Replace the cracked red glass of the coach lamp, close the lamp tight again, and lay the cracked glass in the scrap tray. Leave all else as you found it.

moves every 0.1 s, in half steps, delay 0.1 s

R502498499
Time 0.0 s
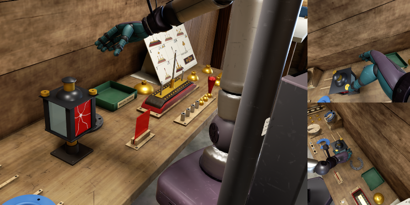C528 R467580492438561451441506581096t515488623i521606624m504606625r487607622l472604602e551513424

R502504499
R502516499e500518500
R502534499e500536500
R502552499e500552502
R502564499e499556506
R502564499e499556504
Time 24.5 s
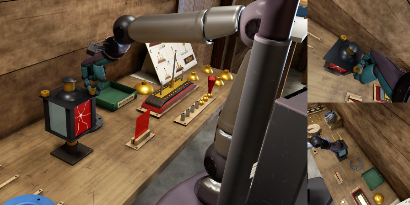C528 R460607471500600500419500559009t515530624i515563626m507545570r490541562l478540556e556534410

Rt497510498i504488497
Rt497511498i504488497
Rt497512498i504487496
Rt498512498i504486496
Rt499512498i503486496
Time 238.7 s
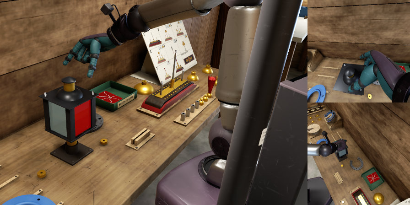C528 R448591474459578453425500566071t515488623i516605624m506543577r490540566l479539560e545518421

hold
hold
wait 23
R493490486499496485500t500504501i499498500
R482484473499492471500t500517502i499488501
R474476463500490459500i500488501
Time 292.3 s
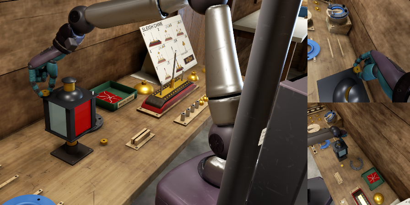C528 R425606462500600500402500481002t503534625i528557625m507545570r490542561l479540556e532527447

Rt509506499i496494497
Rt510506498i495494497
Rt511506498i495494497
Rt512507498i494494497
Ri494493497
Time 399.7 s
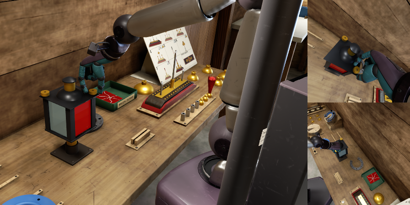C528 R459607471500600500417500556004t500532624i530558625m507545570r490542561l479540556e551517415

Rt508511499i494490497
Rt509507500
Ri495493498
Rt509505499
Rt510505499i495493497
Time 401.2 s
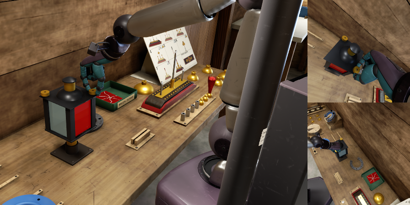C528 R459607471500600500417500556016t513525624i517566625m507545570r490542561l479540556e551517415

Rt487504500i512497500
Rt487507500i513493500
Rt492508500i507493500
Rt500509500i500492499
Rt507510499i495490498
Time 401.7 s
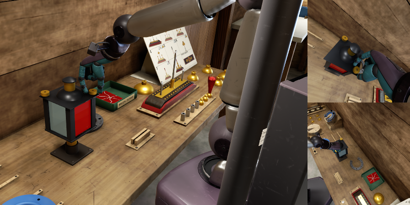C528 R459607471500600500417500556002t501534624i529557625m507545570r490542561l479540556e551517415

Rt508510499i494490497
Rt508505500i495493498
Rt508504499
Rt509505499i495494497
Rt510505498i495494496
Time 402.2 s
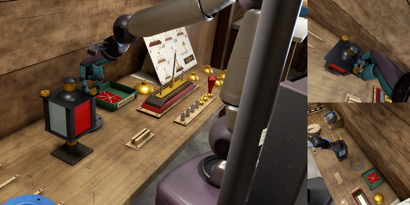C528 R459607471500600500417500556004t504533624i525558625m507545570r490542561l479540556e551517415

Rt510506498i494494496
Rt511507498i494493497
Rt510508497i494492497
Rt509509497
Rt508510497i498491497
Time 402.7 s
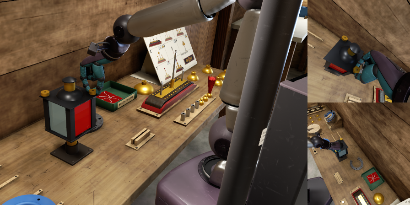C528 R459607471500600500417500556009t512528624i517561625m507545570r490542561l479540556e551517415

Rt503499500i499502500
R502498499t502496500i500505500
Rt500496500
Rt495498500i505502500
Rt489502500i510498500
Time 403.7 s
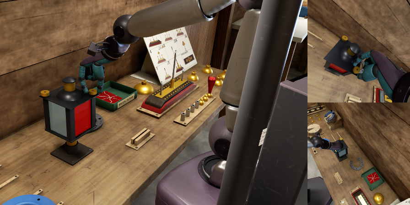C528 R459607471500600500417500556002t501534624i529557624m507545570r490542561l479540556e551517415

Rt509506500i495493498
hold
Rt508505499i495494497
Rt509505498i495494497
Rt510505498i494494497
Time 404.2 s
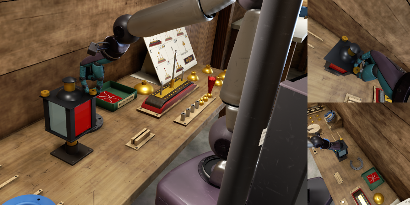C528 R459607471500600500417500556004t504533624i525558625m507545570r490542561l479540556e551517415

Rt511506498i494493497
Rt511507498i494493497
Rt511509498
Ri497492497
Rt505500500i497501500
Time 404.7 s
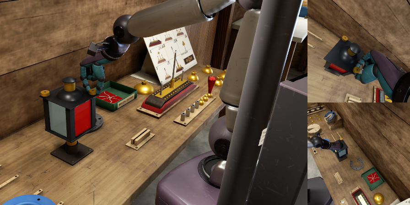C528 R459607471500600500417500556009t511528624i517561625m507545570r490542561l479540556e551517415

Rt504497500i499504500
Rt503496500i500505500
Rt498497500i503503500
Rt491500500i508500500
Rt486504500i512496500
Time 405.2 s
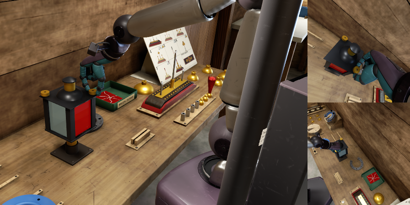C528 R459607471500600500417500556016t511524624i519566625m507545570r490542561l479540556e551517415

Rt487507500i512493500
Rt494508499i506493499
Rt502509499i499491498
Rt507510499i494490498
Rt508509499i494490498
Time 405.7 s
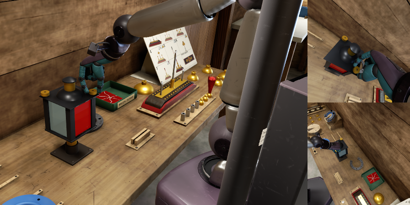C528 R459607471500600500417500556001t502534624i528556624m507545570r490542561l479540556e551517415

Rt508505500i496493498
Rt509505499i496494497
Rt509505499i495494497
Rt510505499i494494497
Rt511505498i494494497
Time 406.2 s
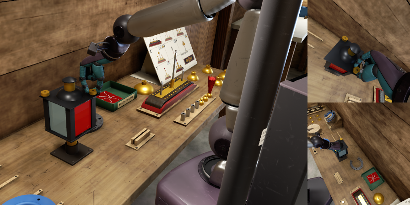C528 R459607471500600500417500556004t504533624i524558625m507545570r490542561l479540556e551517415

Rt512506498i494493497
Rt512507498i495493497
Rt512508498i496492497
hold
Rt508506499i499495498
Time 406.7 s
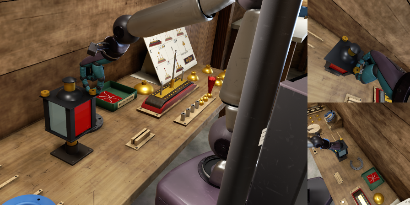C528 R459607471500600500417500556009t509529624i517561625m507545570r490542561l479540556e551517415

Rt506499500i499501500
Rt506495500i499505500
hold
hold
hold
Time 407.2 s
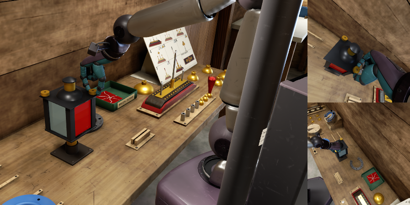C528 R459607471500600500417500556016t515524624i516566625m507545570r490542561l479540556e551517415

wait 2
Rt500501500i499501500m500500502r500499502l500500501
Rt500501501i499502501m499500502r499500502l500498503
Rm499500502
Rt500504500i500495500m500499503r500499503l500499503
R504500499t500505500i501493500
Rt500505500i501493500
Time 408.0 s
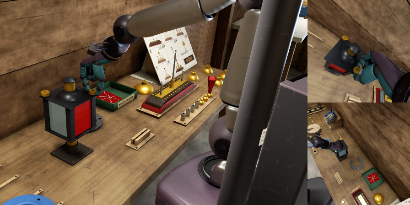C528 R459607471500600500417500556012t515526624i515564626m507543574r490541565l479539560e551517415

Rt500501500i500498500
Rt501506498i501493497m500500499r500500499l500500499
Rt501512496i502487495m500500497r500500497l501500497
Rt502516495i503483494
Rm500500497r500500497l501501497
Rt501510498i502488497m500500497r500500497l501501497
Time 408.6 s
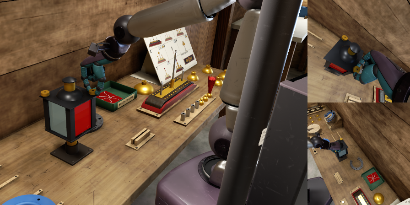C528 R459607471500600500417500556009t515529624i516562625m507544571r490540563l479539557e551517415

Rt501512497i502487496m500500497
R502498499500506500500t501514496i502485495m500500497r500500497l500500498
R502498499498518500500t502512497i502486496m500500497l500500498
R503498497498532500500t502514496i502485495m500500497r500501497l500500498
R503498497500542500500t502512497i502486496m500500497l500501498
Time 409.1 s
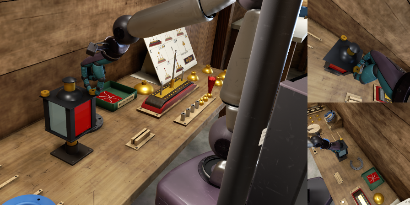C528 R459607471500600499422501563010t514529624i515563625m507544566r490540559l479540553e551517415

R502498499500548500500t502514497i502484495m500500497
R502498499502550500500t504515496i503483494m500501498r499501498l500501499
R502498500502552500500m500501498l500501499
R502498500502552500500r499501499
R504498501500552500500t506515496r500502499
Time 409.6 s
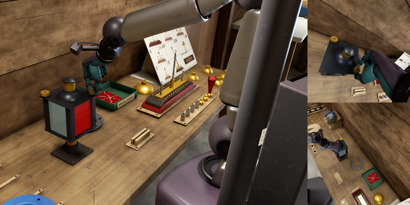C528 R459607471500600500447500585009t512529624i516562625m507545563r490542556l478541551e549517415

R504498499502552500500
R504498499502548500500
R504498499502534500500
R504498499500520500500t508515496
hold
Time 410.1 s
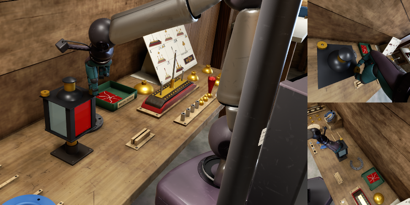C528 R459607471500600500473500596009t511529624i517562625m507545563r490543556l478541551e545517416

Rt510515496
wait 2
Rt505508498i500492497
Rt499500500i500499500
Rt500498500i500502500
Rt500496500i500504500
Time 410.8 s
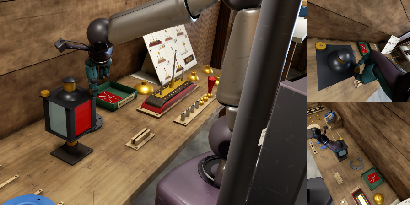C528 R459607471500600500474500597012t511528624i517564626m507545563r490543556l478541551e545517417

R504498501t502493500i500507500m500499503r500499502l500499501
Rt503495501i499508500m500499507r500496504l500499504
Ri499505500m500498507r500499505l500499503
Rt502499500m499500506r500499503l501499505
Rm499500505r500501504l501499504
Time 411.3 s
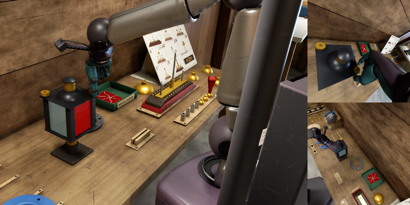C528 R459607471500600500474500597020t514522625i516572625m507543570r490541560l478540555e545517417

Rt501500500l501499504
Rr500501503l500500502
Rr500500502l500500502
Rm500500501
Rr500499501
R502496499t500494500i499506500r500499501
R504480499501500502500t500487500i499512500
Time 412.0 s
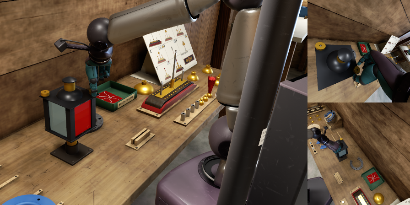C528 R459607471500600500474500597022t514521625i515573625m506543574r490541565l478539560e545517417

R506462501502500507500
R519446513511500515500
R535442525517500525500
R551442537521500532500t501499500
R559444545522500534500
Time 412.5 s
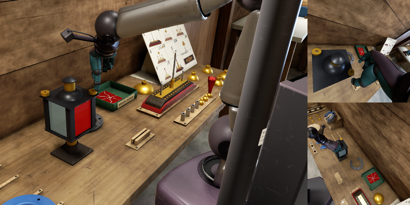C528 R463597474489599508475490596039t515509625i515584625m506543574r490540566l478539560e554517413

R562448548524500535500
R562452548522500534500
R554460540519500530500
R542468531515500522500
R526480519509500515500
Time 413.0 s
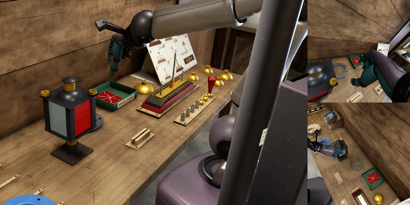C528 R473588484467592521479471593039t515509625i515584625m506543574r490540566l478539560e569518405

hold
hold
hold
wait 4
R500500502
hold
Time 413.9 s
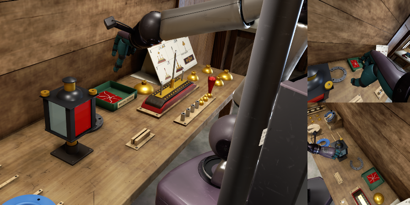C528 R474587485465591523480469593039t515509625i515584625m506543574r490540566l478539560e570519404

hold
hold
hold
hold
hold
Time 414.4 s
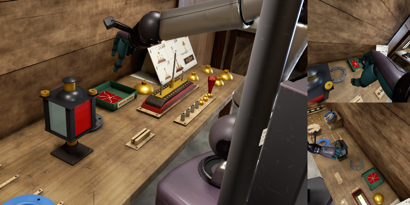C528 R474587485465591523480469593039t515509625i515584625m506543574r490540566l478539560e570519404

hold
hold
hold
hold
hold
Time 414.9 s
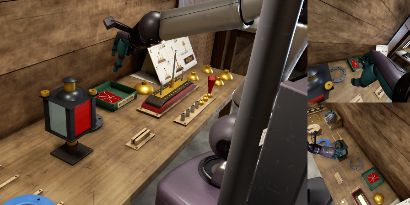C528 R474587485465591523480469593039t515509625i515584625m506543574r490540566l478539560e570519404

done
